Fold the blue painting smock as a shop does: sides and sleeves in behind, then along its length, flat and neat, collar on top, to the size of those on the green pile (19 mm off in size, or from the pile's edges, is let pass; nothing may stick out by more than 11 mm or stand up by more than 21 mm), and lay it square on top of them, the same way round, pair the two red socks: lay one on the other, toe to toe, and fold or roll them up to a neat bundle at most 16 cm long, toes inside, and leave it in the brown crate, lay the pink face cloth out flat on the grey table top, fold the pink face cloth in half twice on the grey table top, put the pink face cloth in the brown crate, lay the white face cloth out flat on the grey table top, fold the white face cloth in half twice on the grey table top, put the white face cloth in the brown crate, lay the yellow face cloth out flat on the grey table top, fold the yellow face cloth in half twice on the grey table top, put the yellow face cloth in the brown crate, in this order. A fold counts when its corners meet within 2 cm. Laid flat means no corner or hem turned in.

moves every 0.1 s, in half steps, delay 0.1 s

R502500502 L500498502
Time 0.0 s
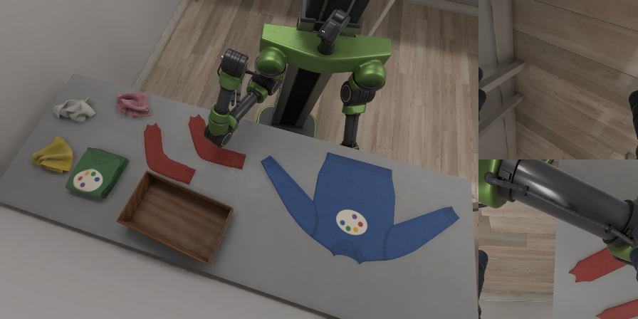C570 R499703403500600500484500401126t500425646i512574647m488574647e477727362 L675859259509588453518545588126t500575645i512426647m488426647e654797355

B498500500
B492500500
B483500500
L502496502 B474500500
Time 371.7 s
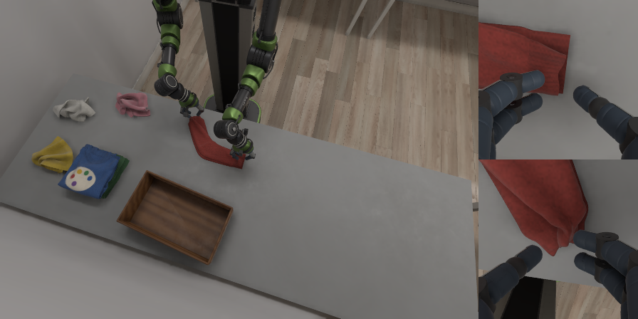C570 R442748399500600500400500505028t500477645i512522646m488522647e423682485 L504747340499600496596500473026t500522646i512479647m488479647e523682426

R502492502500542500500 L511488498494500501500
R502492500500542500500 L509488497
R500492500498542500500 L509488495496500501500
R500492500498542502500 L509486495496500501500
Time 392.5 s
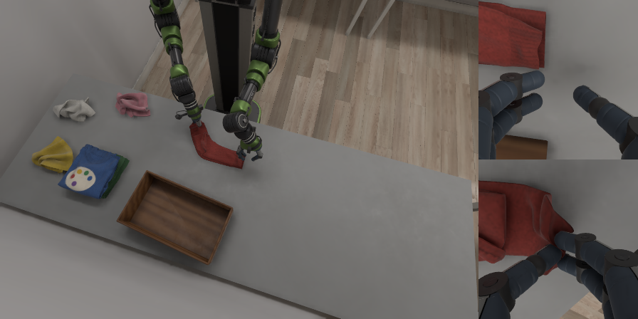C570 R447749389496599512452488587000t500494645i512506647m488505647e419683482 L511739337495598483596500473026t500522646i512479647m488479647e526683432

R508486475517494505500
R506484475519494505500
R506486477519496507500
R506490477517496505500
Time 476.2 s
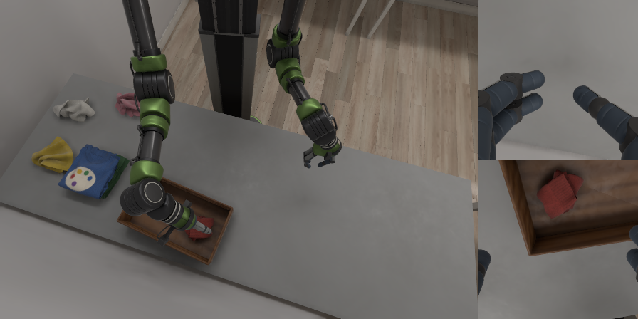C570 R460685263500600500412500547126t500428645i512571647m488571647e436641357 L573704317495598483599503488026t500522646i512479647m488479647e539661412

B498487492
B495473484
B492460477
B489450471
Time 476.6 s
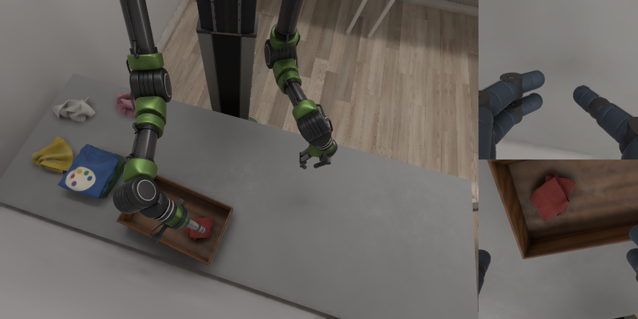C570 R452685265499600500413499549126t500428645i512571647m488571647e429641360 L566705316494598484599504486026t500522646i512479647m488479647e533661413

B488444467
B488443466
L504498503 B489446468
B490453472
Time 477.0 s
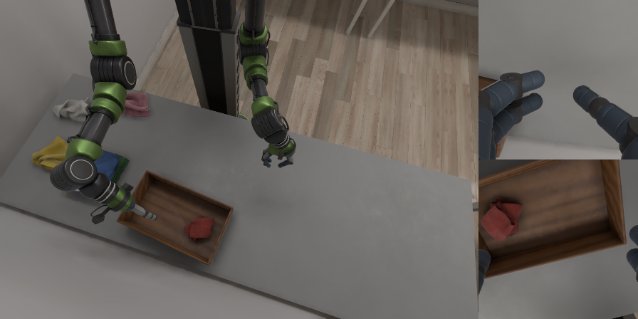C570 R405685279501600500419501558126t500428645i512571647m488571647e392641377 L525703318494599484597502475026t500522646i512479647m488479647e503661417

B492463478
B495475485
B498489493
hold
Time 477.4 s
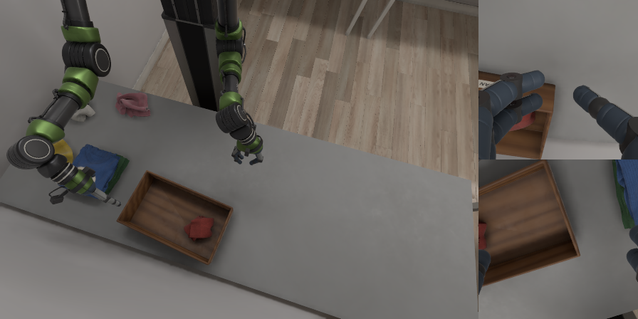C570 R384685288501600500422501563126t500428645i512571647m488571647e379641384 L505703320493599484595502470026t500522646i512479647m488479647e491661419

hold
hold
R497498504
hold
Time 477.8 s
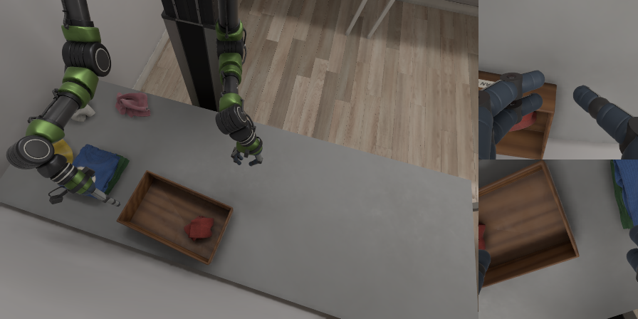C570 R385685287500600500422500563126t500428645i512571647m488571647e379641384 L506704319492598485595503470026t500522646i512479647m488479647e491661419

hold
hold
hold
hold
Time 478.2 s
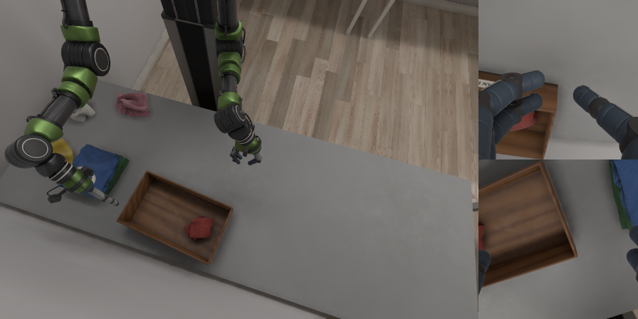C570 R383685288500600500422500563126t500428645i512571647m488571647e379641385 L505703320492598484595503470026t500522646i512479647m488479647e491661420

R498508524497492504500t500503500i500497500m500497500 L488508512499488504500
R492516547495484507500t500512500i500488500m500488500 L471514525496476510500
R486524567494478509500t500512500 L457520537496468511500
R484524570494476511500t500511500i500489500m500489500 L455520539494464513500
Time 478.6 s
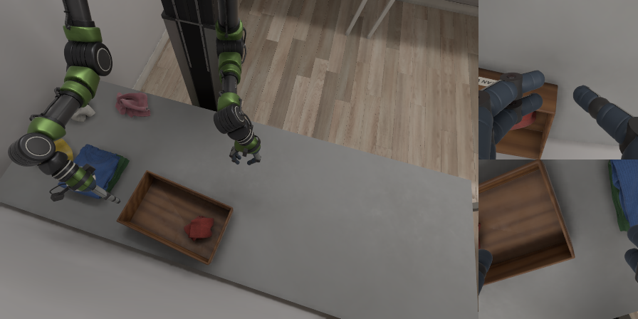C570 R383687291498600499420499560118t500432646i512567647m488567647e379643388 L503705321491598483597505476026t500522646i512479647m488479647e491661421

R484524570494476511500t500511500i500489500m500489500 L455520537494464513500
R486526567494476511500t500511500i500489500m500489500 L455522535496464513500
R487526565494476511500t500511500i500489500m500489500 L456522533496466513500
R487526565494476511500t500511500i500489500m500489500 L456522533495466515500
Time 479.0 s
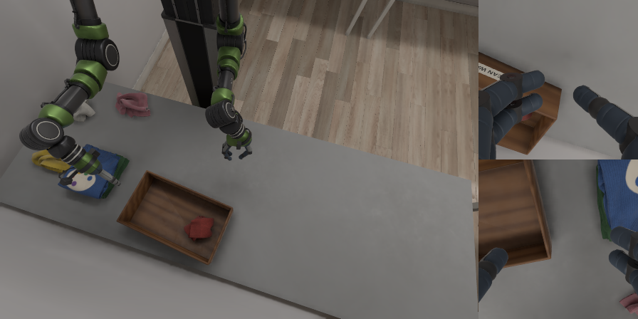C570 R380691303492599494412496547089t500446646i512552647m488552647e379650399 L495709327488597477599512497026t500522646i512479647m488479647e492660426

R487526565494478511500t500511500i500489500m500488500 L457522535495466515500
R488524567494478511500t500511500i500489500m500488500 L457520535496464513500
R486524569494476511500t500512500i500488500m500488500 L455522537496464513500
R486526567494476511500t500512500i500488500m500488500 L455522535496466513500
